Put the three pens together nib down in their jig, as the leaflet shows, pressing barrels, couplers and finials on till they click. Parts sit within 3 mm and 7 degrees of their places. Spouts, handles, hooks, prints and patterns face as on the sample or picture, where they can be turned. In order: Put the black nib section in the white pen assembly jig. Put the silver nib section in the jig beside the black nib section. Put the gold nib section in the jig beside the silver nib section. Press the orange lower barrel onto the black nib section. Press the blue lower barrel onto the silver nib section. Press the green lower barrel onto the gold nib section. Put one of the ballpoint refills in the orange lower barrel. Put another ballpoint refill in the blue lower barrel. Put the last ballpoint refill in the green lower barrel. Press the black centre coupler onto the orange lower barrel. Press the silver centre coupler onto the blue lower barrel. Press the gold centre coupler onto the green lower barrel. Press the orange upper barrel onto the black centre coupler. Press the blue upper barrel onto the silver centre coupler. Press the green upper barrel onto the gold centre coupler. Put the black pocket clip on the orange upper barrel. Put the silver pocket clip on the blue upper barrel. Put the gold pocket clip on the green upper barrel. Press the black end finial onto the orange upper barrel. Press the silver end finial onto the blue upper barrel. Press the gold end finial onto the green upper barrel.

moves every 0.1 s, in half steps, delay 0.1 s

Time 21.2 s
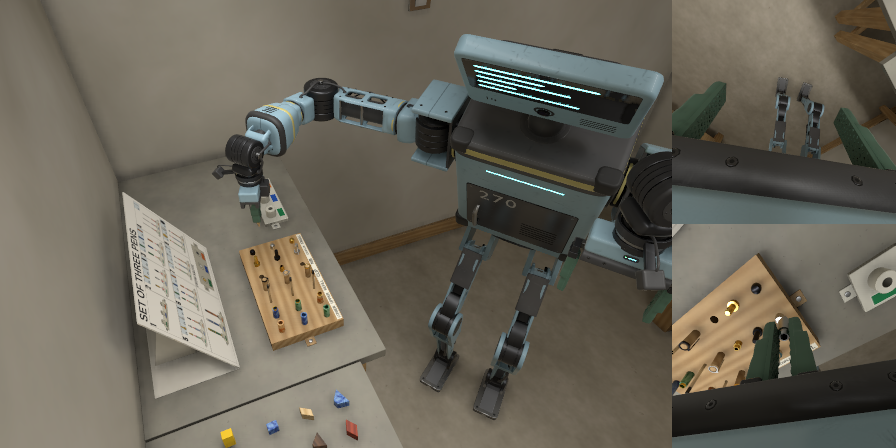C543 R444718490500600500501500600012e490664550 L599651359501600500415501553110e668631364

R492516603e539496555
R491516604
R489516604
R491516604
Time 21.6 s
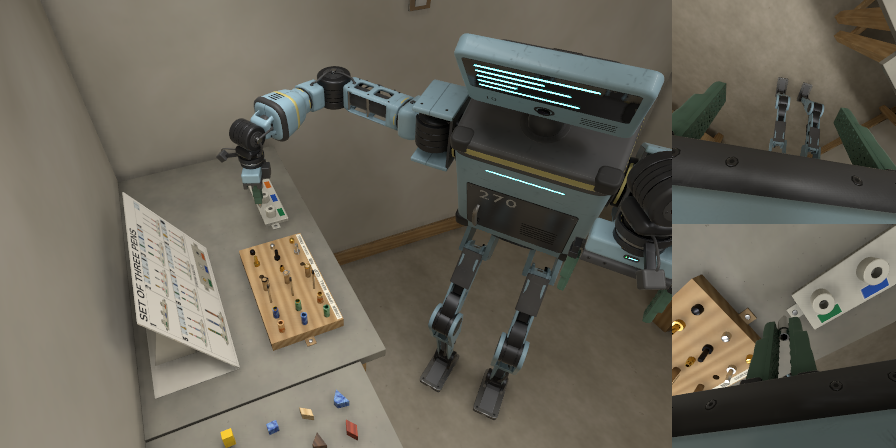C543 R442721513500600499501501600012e500662563 L599651359500600499415501553110e668631364

R490516602e535498535
R493518594e532500529
R494518570e523502520
R497516543502500501500
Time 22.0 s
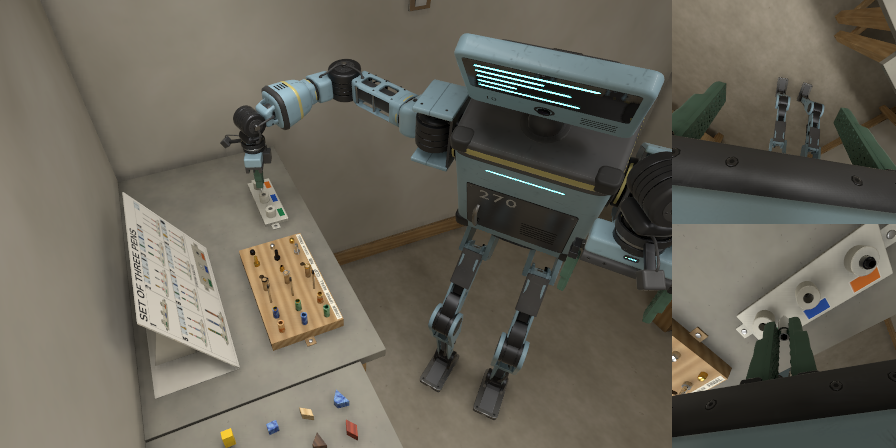C543 R441725535500600499501501600012e507661571 L599651359501600500415501553110e668631364

R498510520
hold
hold
hold
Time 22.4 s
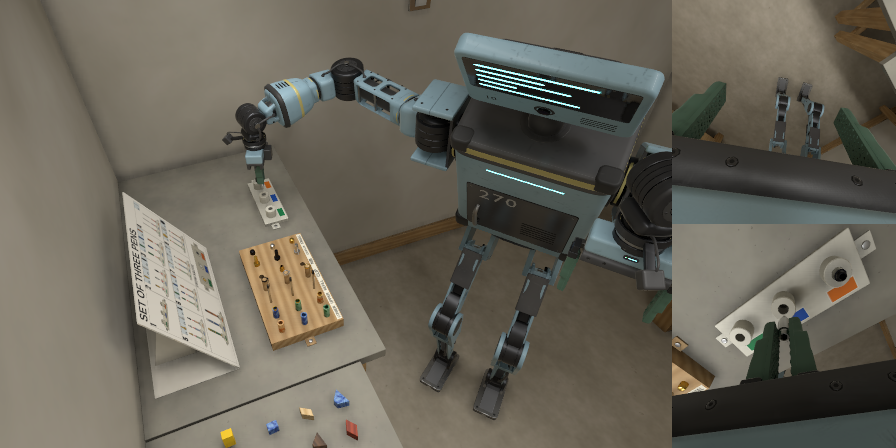C543 R440728541500600500501500600012e509661572 L599651359501600500415501553110e668631364

R501522498
R501544498
R500548500
R499542502
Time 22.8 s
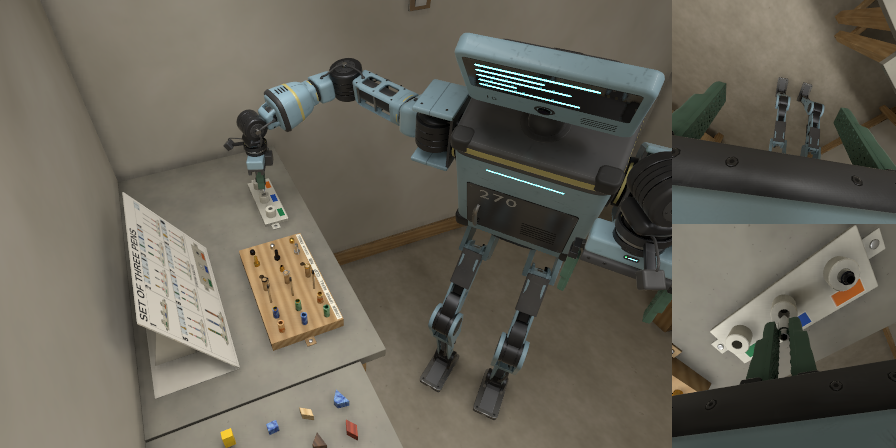C543 R441734540500600500501500600012e508661571 L599651359501600499415501553110e668631364

R500532500
R500522500
R500512500
hold
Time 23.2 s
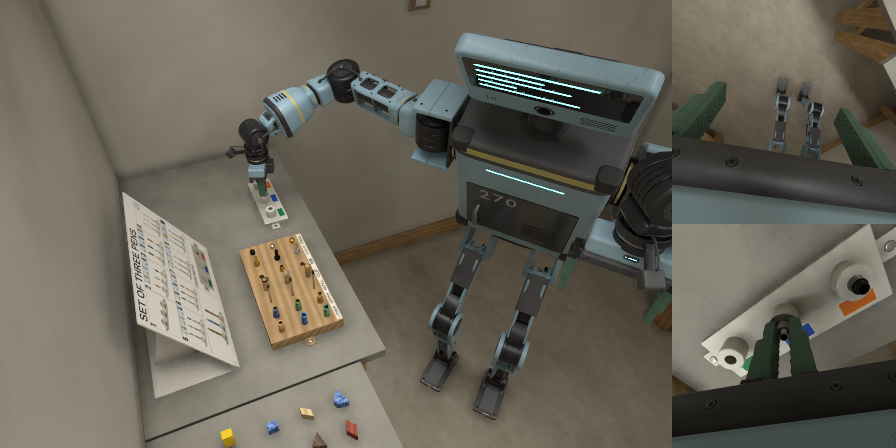C543 R440740541500600500501500600012e507662570 L599651359501600499415501553110e668631364

hold
R500502500500500500513
hold
hold
hold
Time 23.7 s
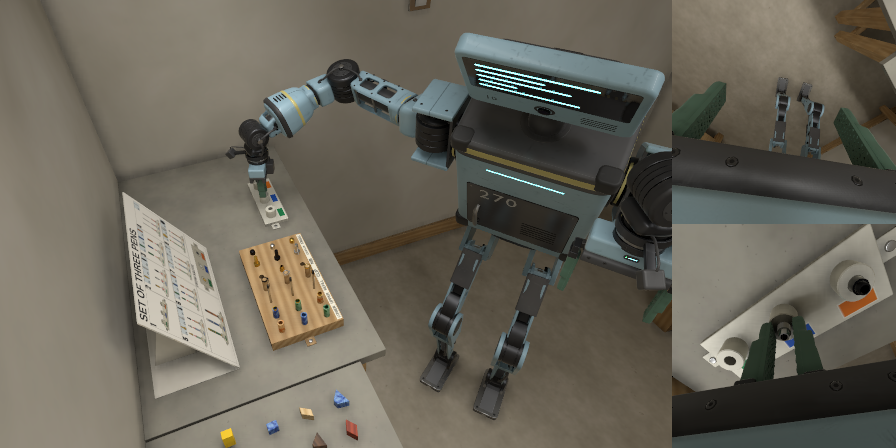C543 R440740541500600500501500600025e507662570 L599651359501600499415501553110e668631364

R500488500
R500468500
R504456489e508500507
R509454465e505502504
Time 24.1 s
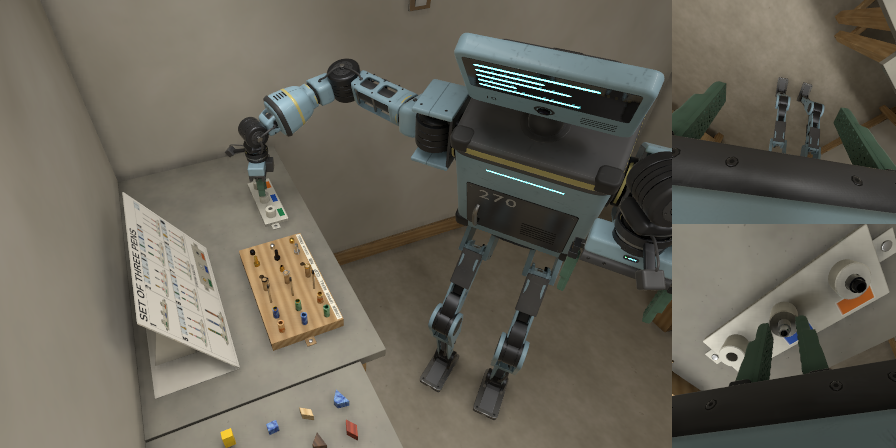C543 R440737541500600500501500600025e507661571 L599651359501600499415501553110e668631364

R516460438
R521470416
R525480405
R526484401
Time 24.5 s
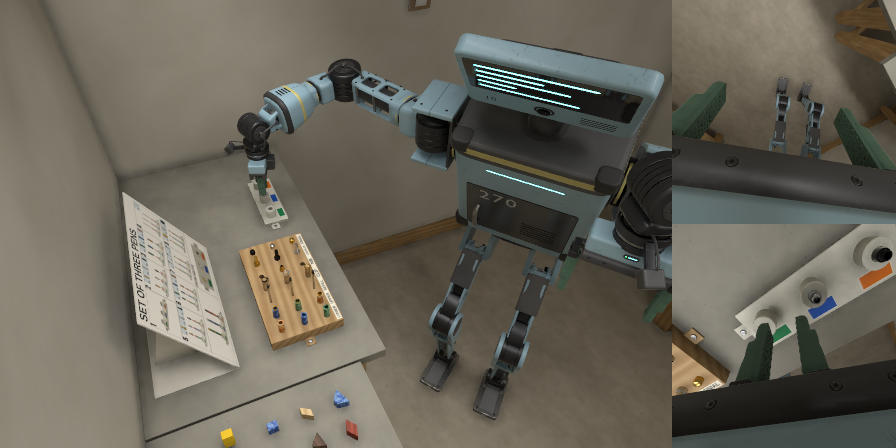C543 R444728528500600500501500600025e506661570 L599651359501600499415501553110e668631364

R525484403
R525484403
R525484403
R523486402
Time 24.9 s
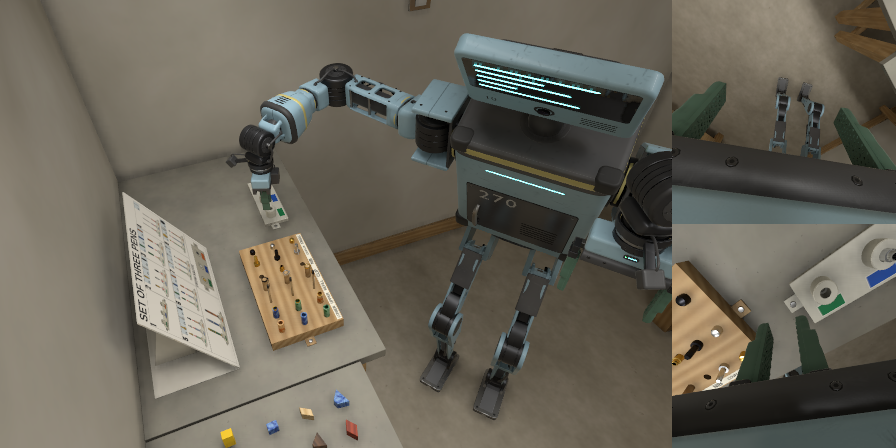C543 R449725507500600500501500600025e500661563 L599651359501600499415501553110e668631364

R526488401
R526492401
R525500403
R525510403
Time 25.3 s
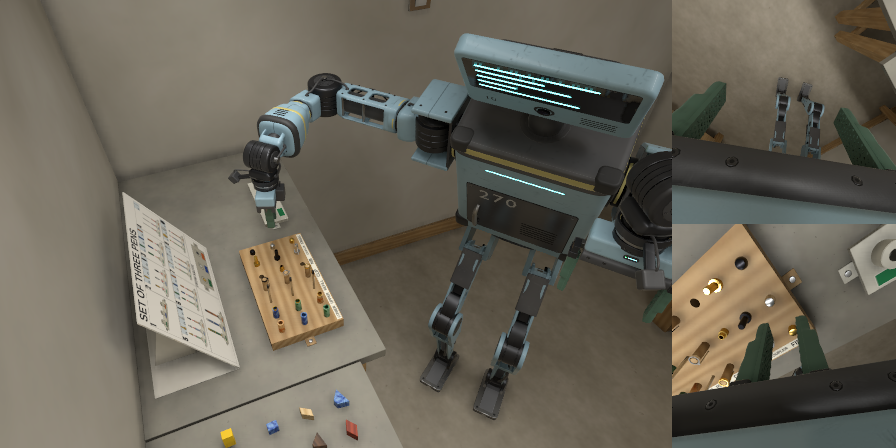C543 R454722485500600500501500600025e491664551 L599651359501600499415501553110e668631364

R523526411
R521546423
R515554446e482510452
R507546473
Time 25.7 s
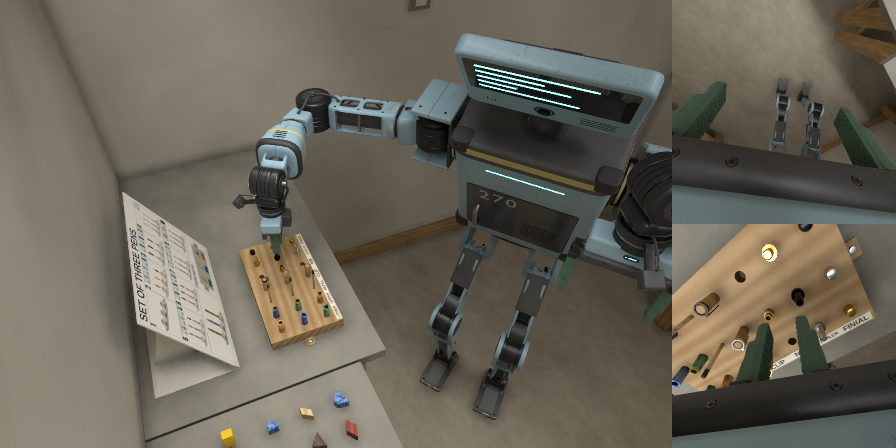C543 R459728465500600501501499600025e484667537 L599651359501600499415501553110e668631364

R501528492
R502514501
hold
hold
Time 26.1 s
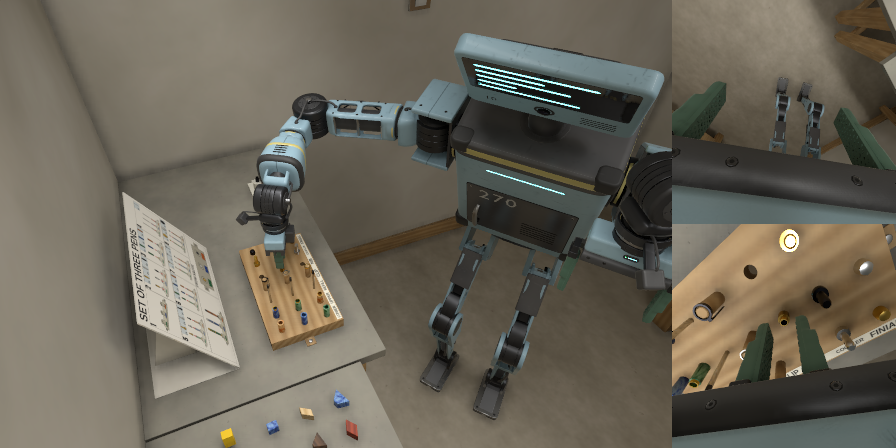C543 R460735462500600500501500600025e483668533 L599651359501600499415501553110e668631364

R500518500
R501534498
R500534500
R500526500
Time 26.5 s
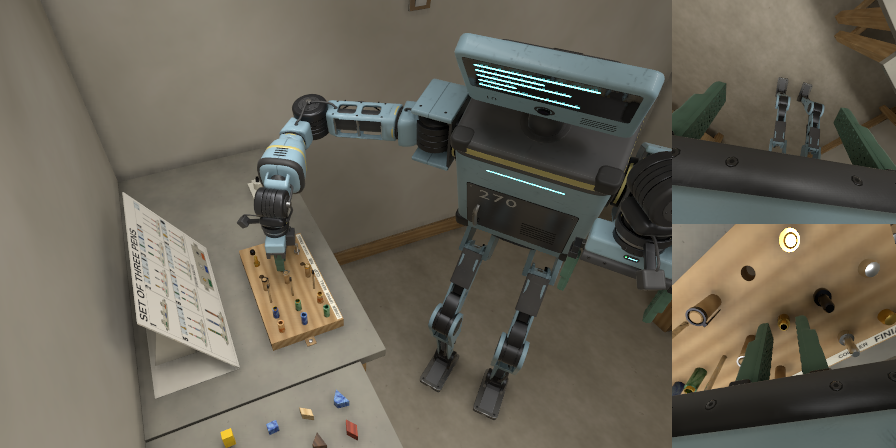C543 R460738461500600500501500600025e483669533 L599651359501600499415501553110e668631364

R500514500
R500504500498500499500
hold
R500500500500500500475
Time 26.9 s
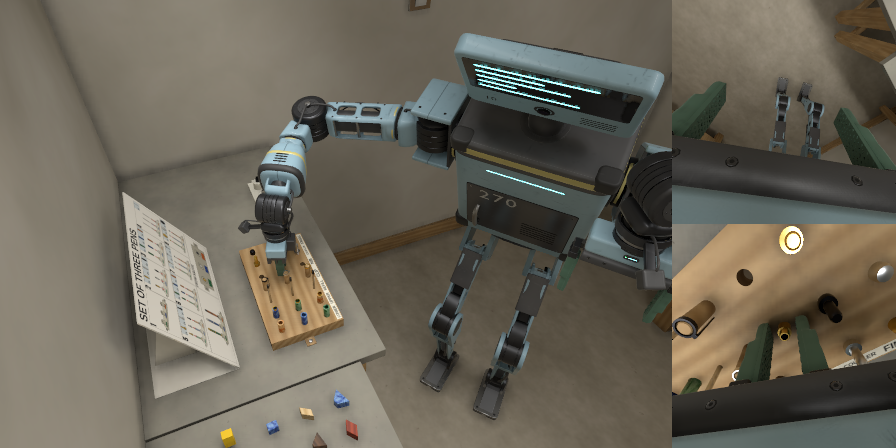C543 R460742461500600500501500600025e483670532 L599651359501600499415501553110e668631364

hold
hold
hold
R500496500
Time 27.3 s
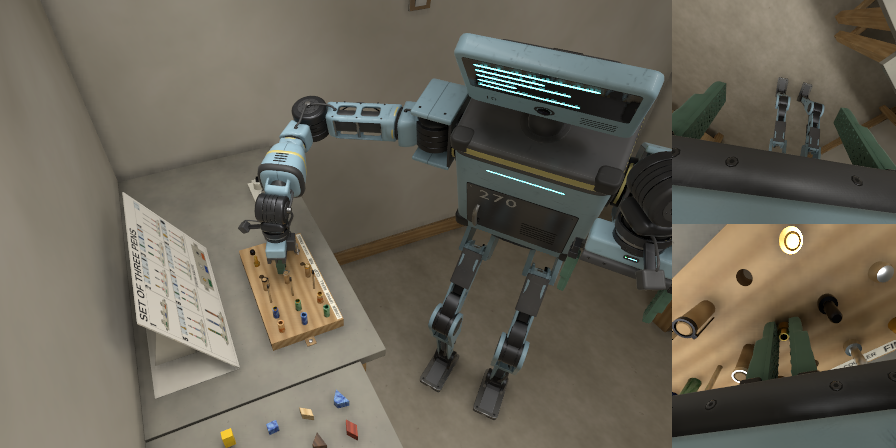C543 R460742461500600500501500600012e483670532 L599651359501600499415501553110e668631364

R500476500
R499452502
R497428510
R495414522
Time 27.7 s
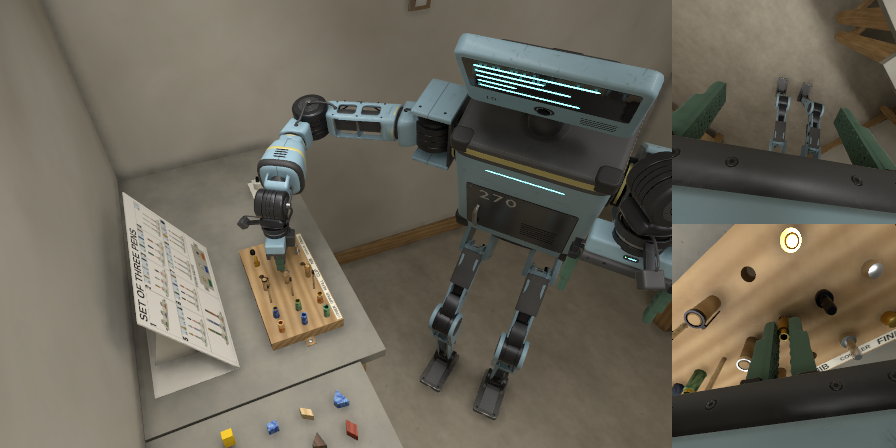C543 R460737462500600500501500600012e483669533 L599651359501600499415501553110e668631364

R491420548
R484438575
R480464594
R475486603
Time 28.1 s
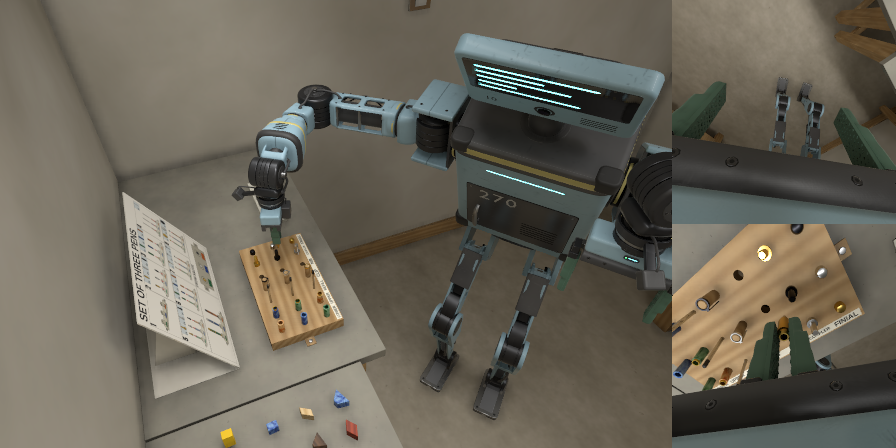C543 R458720472500600500501500600012e486665543 L599651359501600500415501553110e668631364

R476504606
R477514604e542496564
R477520604e544500558
R477522604
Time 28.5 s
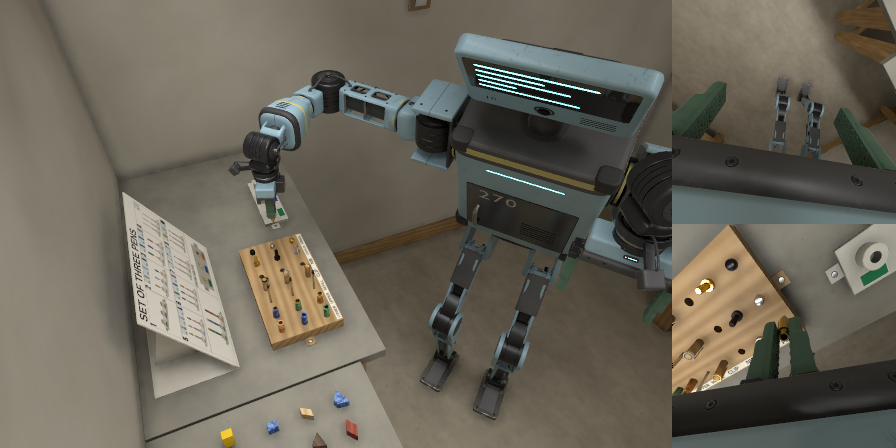C543 R453720495500600500501500600012e496663558 L599651359501600500415501553110e668631364

R477524604
R479524596
R483522572
R490520545
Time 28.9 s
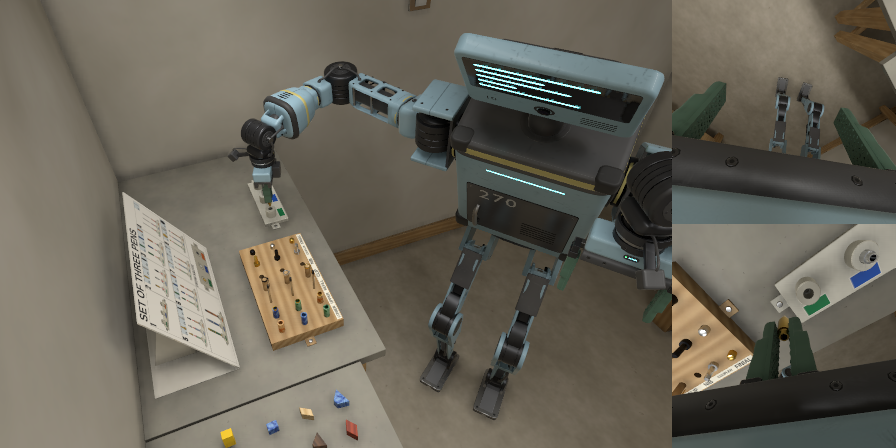C543 R448725517500600499501501600012e505661568 L599651359500600499415501553110e668631364

R496512520
hold
R500500500
hold
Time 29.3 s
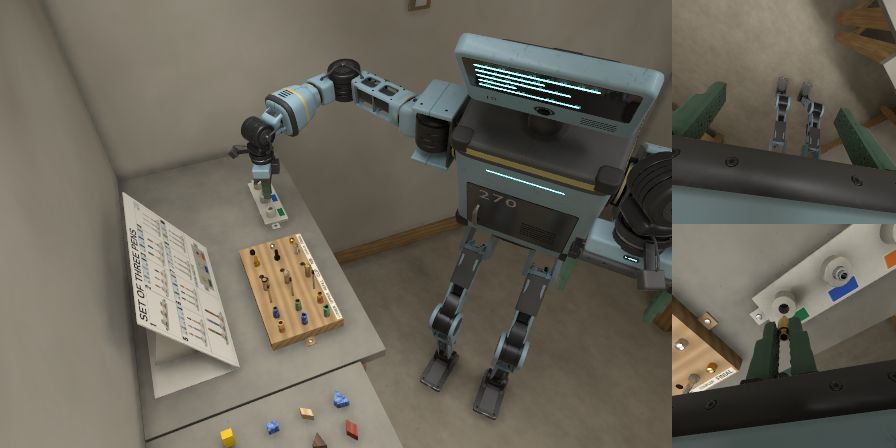C543 R447728523500600500501500600012e506661570 L599651359501600500415501553110e668631364

R500504500
R501522498
R503540499e495510496
R500546500
R500540500
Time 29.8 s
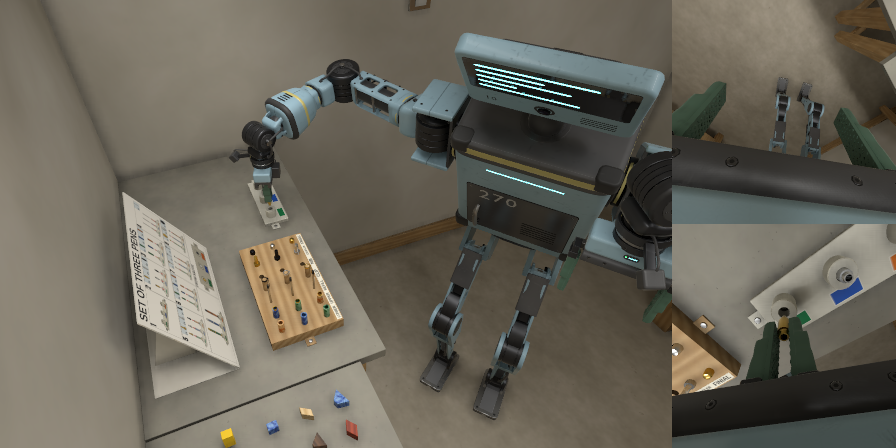C543 R448732523500600500501500600012e506662569 L599651359501600499415501553110e668631364

R500532500
R500522500
R500512500
R500504500
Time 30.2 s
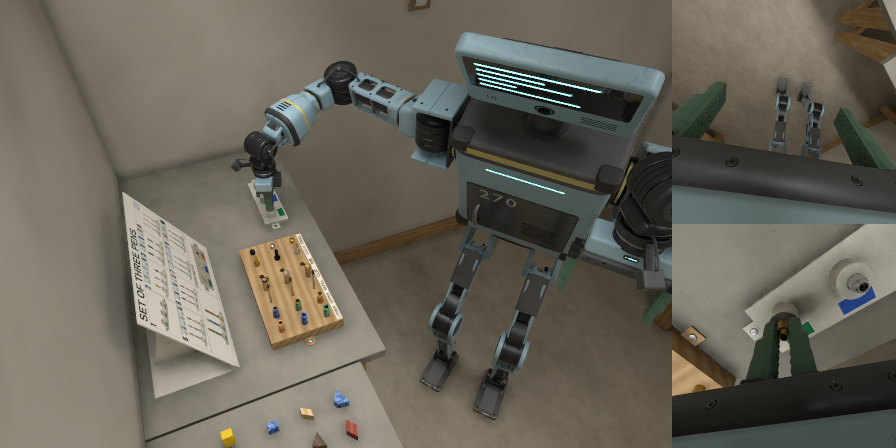C543 R447740523500600500501500600012e505662568 L599651359501600500415501553110e668631364

hold
hold
R500500500500500500513
hold
hold
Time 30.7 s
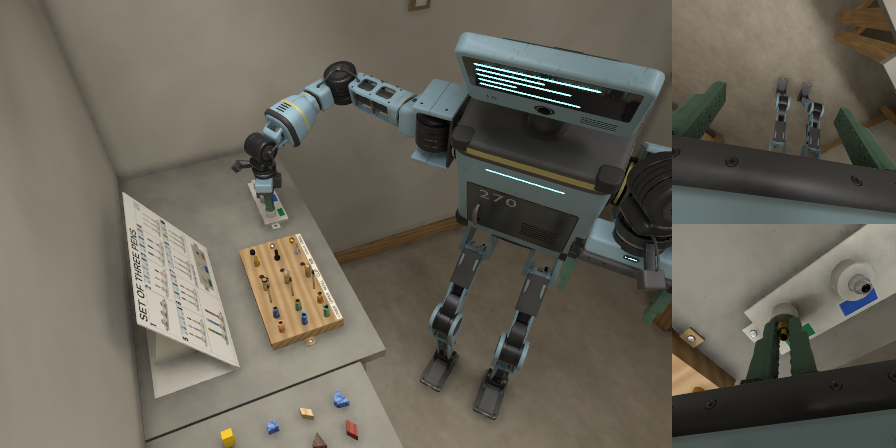C543 R447740523500600500501500600013e505662568 L599651359501600499415501553110e668631364

hold
R500488500
R500468500
R502458486
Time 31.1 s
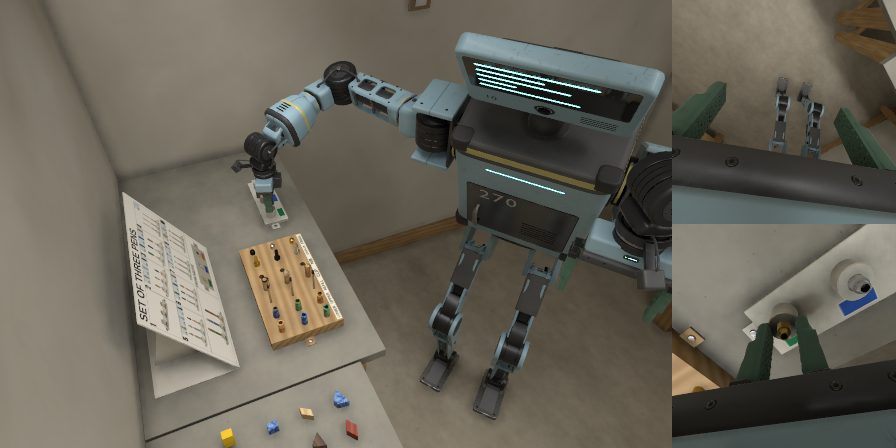C543 R447739523500600500501500600025e505662568 L599651359501600499415501553110e668631364

R507464460500500500503
R512474430
R514482410e467514466
R514486399
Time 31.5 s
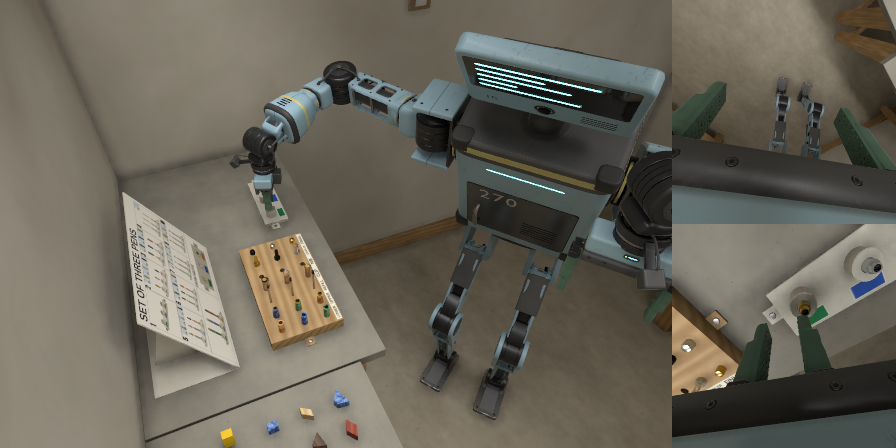C543 R449731515500600500501500600028e503661566 L600651359501600499415501553110e668631364

R514486397
R517486396
R516488398
R516488398
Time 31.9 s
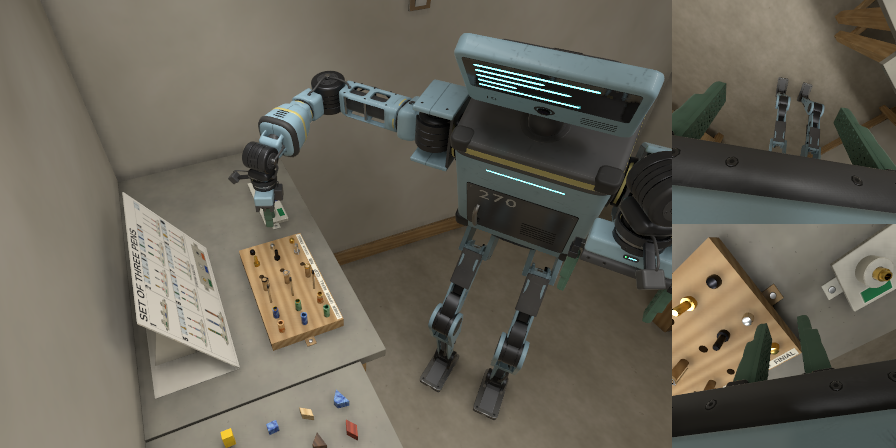C543 R452728492500600500501500600028e494664555 L599651359501600499415501553110e668631364

R516486398
R516486398
R517488396
R516490398
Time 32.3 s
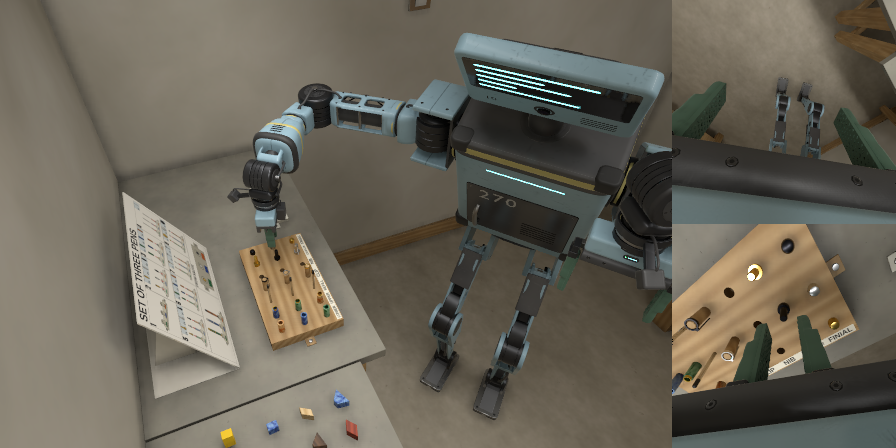C543 R455725470500600500501500600028e485666540 L599651359501600499415501553110e668631364

R516490398
R516492398e480500405
R517494396
R517498396
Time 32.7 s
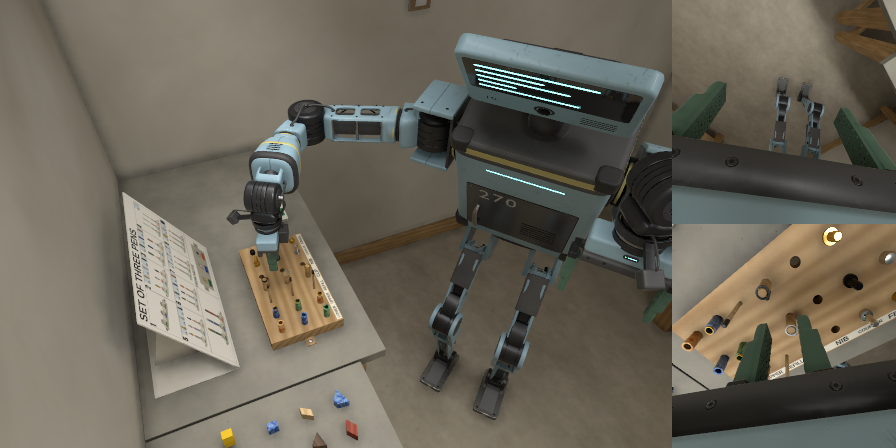C543 R458723447500600500501500600028e480667520 L599651359501600499415501553110e668631364

R516504398
R515514402500500500500
R516526404
R513534427
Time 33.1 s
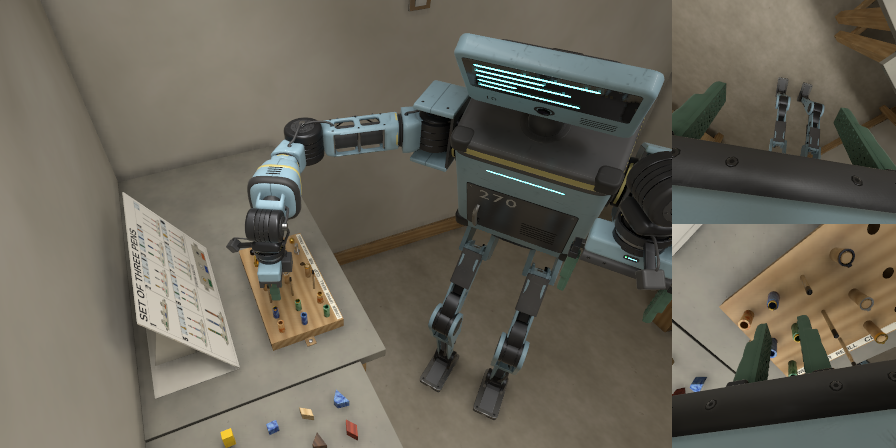C543 R462724425500600500501500600028e479668499 L599651359501600499415501553110e668631364

R505534458
R501526484
R501514498
hold
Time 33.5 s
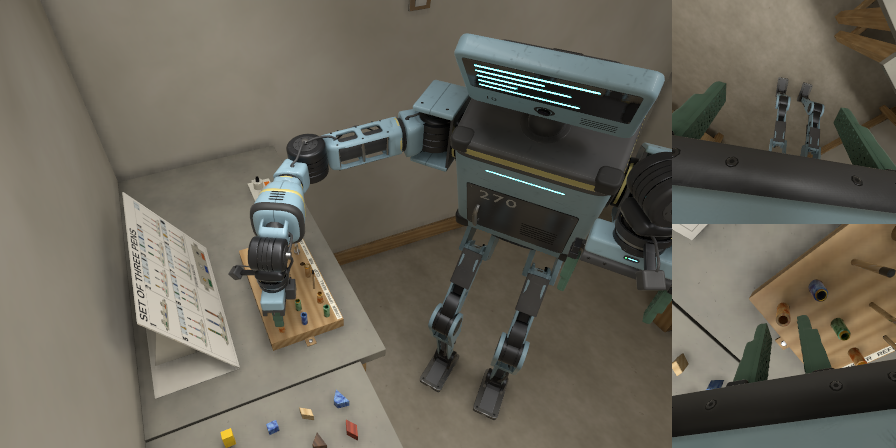C543 R463731413500600500501500600028e482671487 L599651359501600499415501553110e668631364

hold
hold
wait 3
R498518499
R496536499
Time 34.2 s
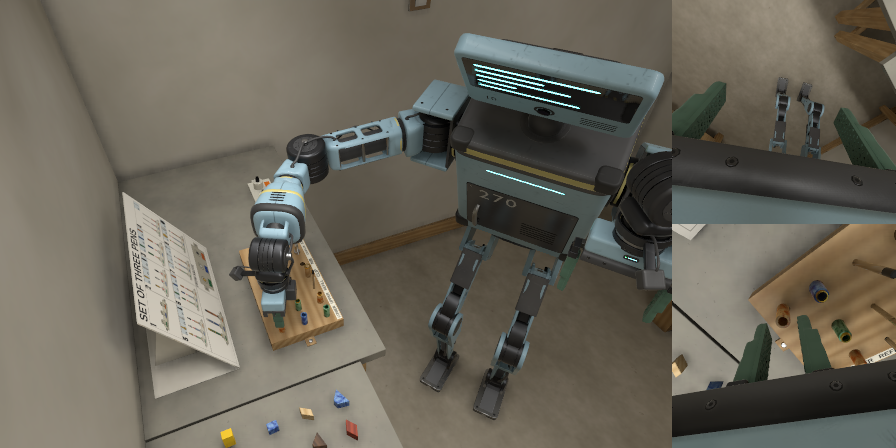C543 R463731414500600500501500600028e482671488 L599651359501600499415501553110e668631364

R498540499
R498530499
R500516500
hold
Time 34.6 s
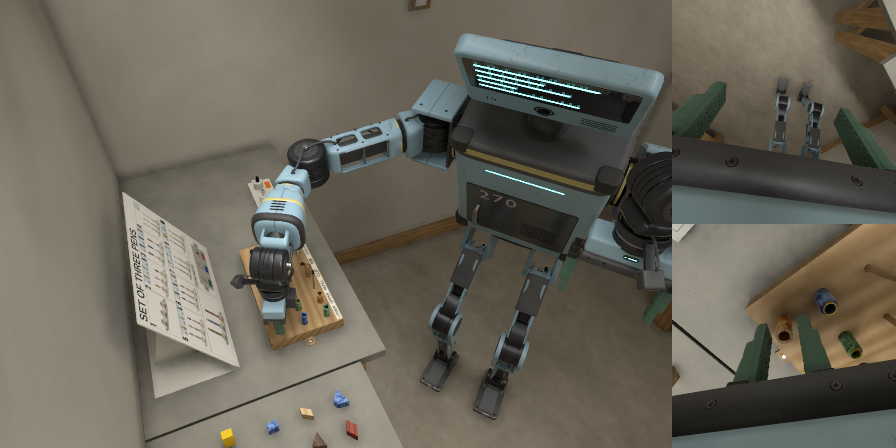C543 R463739413500600500501500600028e482674487 L599651359501600499415501553110e668631364

hold
R499498502500500500472
hold
R498500499
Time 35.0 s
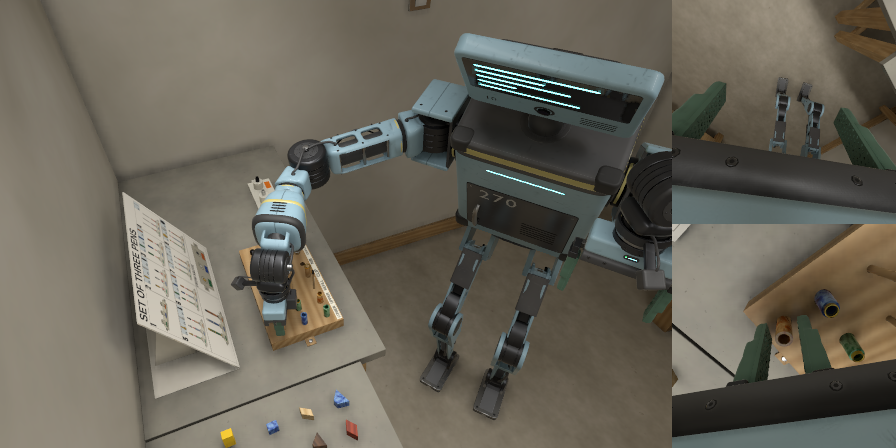C543 R463739414500600500501500600024e482675487 L599651359501600499415501553110e668631364

hold
R500498500
R500480500
R499460502
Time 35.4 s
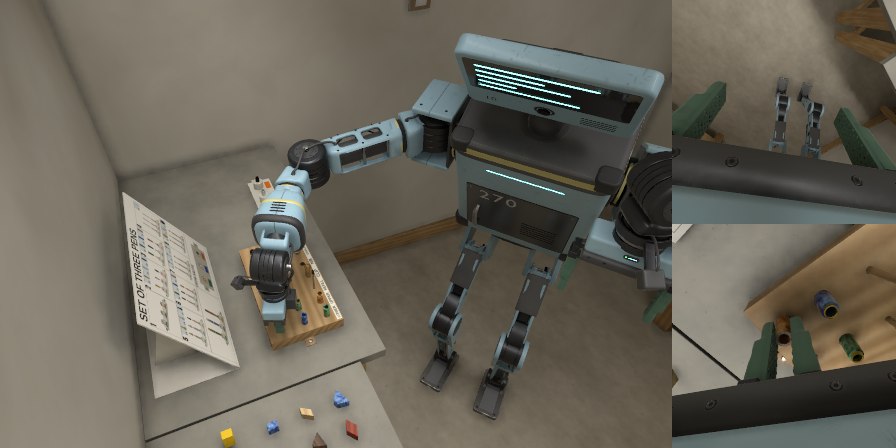C543 R463739414500600500501500600015e482675487 L599651359501600499415501553110e668631364

R499438510e493466515
R494422523
R488424551
R484436577
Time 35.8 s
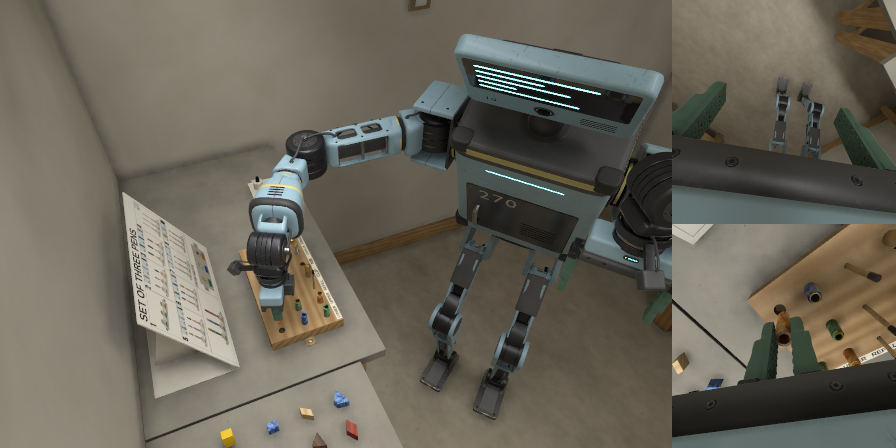C543 R462726416500600500501500600015e481668490 L599651359501600500415501553110e668631364

R481454592
R478470600
R477482604
R477490604
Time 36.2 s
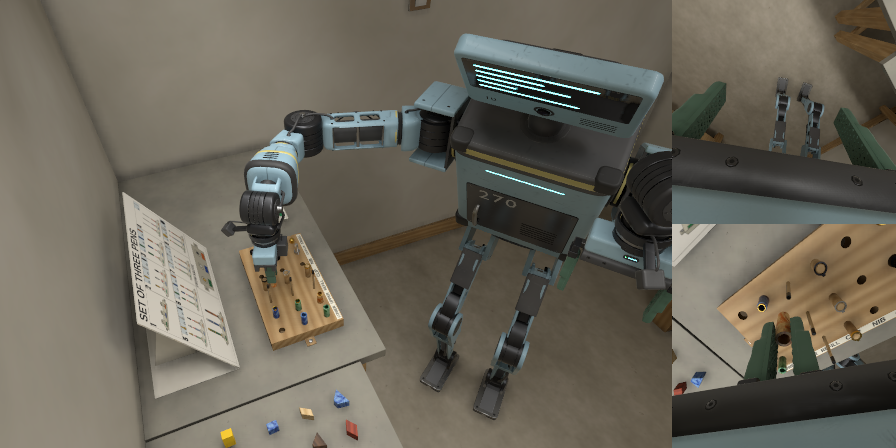C543 R458716435500600500501500600015e479665509 L599651359501600500415501553110e668631364

R478498606
R478502606
R476504606
R476506606
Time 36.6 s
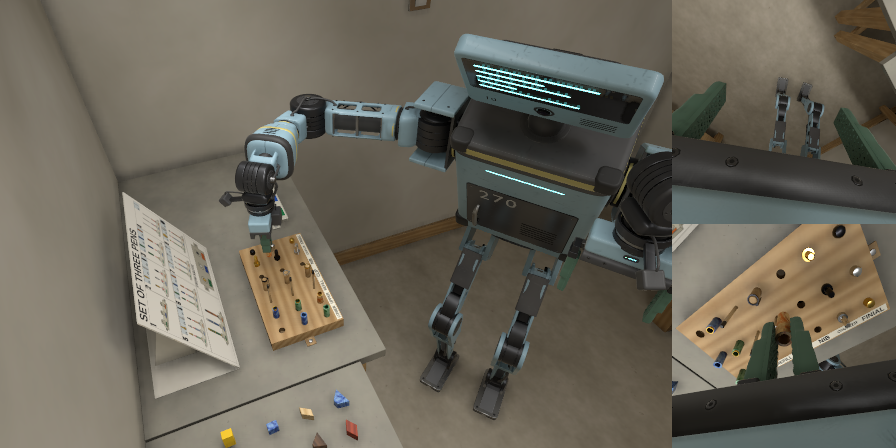C543 R454715459500600500501500600015e482665530 L599651359501600500415501553110e668631364

R478508606
R479508605
R476508606
R476508606
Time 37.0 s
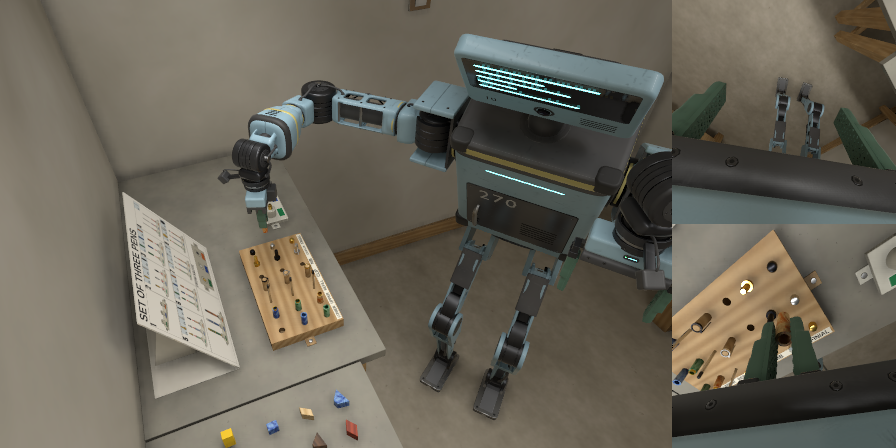C543 R449716482500600500501500600015e489664547 L599651359501600500415501553110e668631364

R476508606
R476508606e538500552
R478508606e536504545
R479506605e535504541
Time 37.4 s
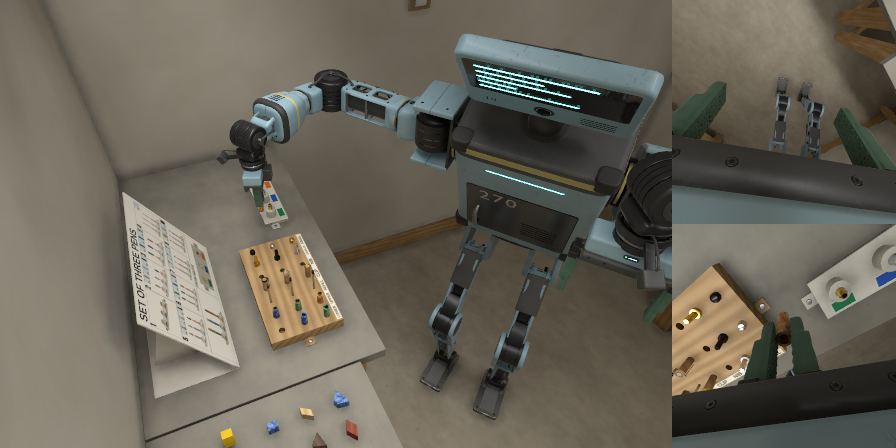C543 R444718506500600500501500600015e497663560 L599651359500600500415501553110e668631364

R476508606
R476508606
R478508606
R476506606
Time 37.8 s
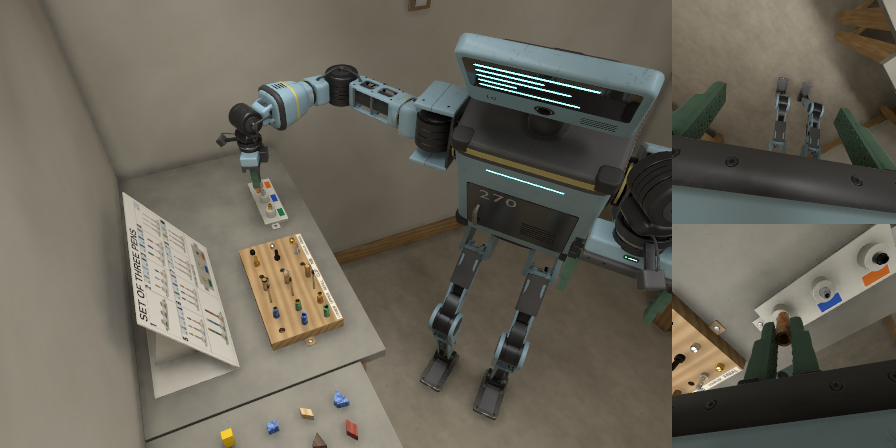C543 R439720529501600500501500600015e505663568 L599651359500600499415501553110e668631364

R477508602e515504513
R479510596e513508511
R485512573
R489514547
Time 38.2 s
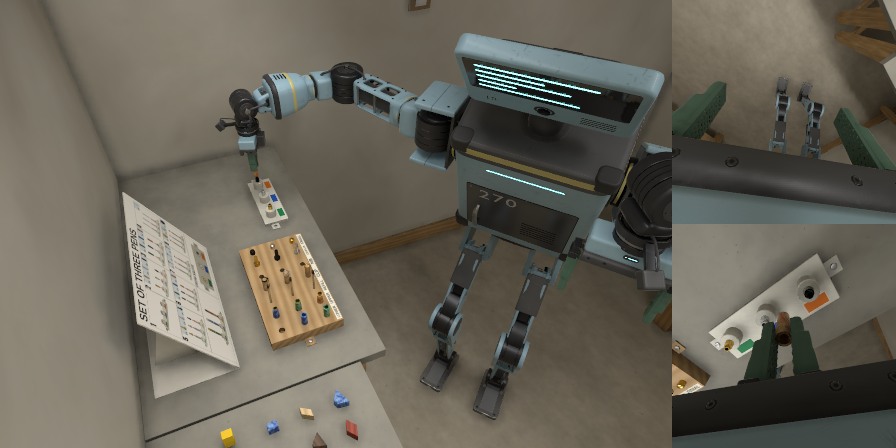C543 R435722552501600499501501600015e508664571 L599651359501600500415501553110e668631364

R495512522 L501502498502500501500
hold
L500500500
hold
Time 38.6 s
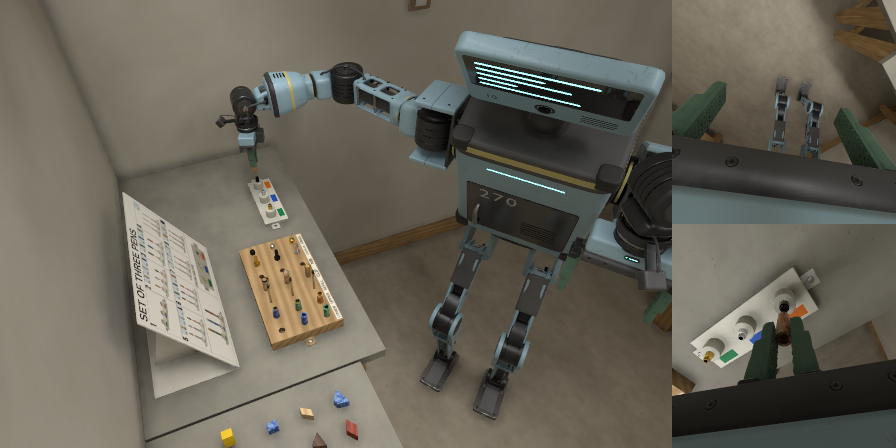C543 R433724558500600500501500600015e508664571 L599651359500600500415500553110e668631364

R500504500
R502520501
R503536499
R501534498
